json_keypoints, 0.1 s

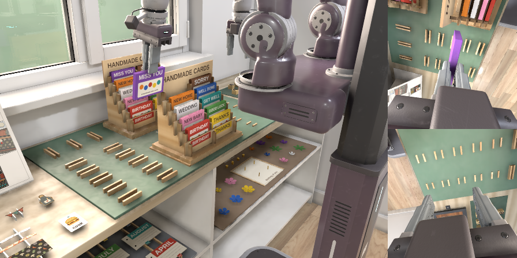R 411 -243 1021, 0 0 -100, 100 1 0, 70. L 373 251 1064, 15 1 -99, -99 -1 -15, 11. Base. Camera -298 857 1289, 59 -69 -42, -76 -65 1
{"right": {"points": [410.3, -243.7, 1140.8, 365.8, -243.6, 1020.6, 455.7, -243.1, 1020.9]}, "left": {"points": [355.0, 249.9, 1182.3, 357.6, 251.0, 1061.3, 388.0, 251.2, 1065.9]}, "base": [0.0, 0.0, 0.000]}

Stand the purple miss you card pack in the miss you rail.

{"right": {"points": [410.3, -243.9, 1140.7, 365.9, -243.7, 1020.5, 455.8, -243.2, 1020.9]}, "left": {"points": [356.9, 203.2, 1189.7, 365.5, 203.3, 1069.6, 385.2, 203.3, 1072.7]}, "base": [-0.1, 0.1, 0.000]}
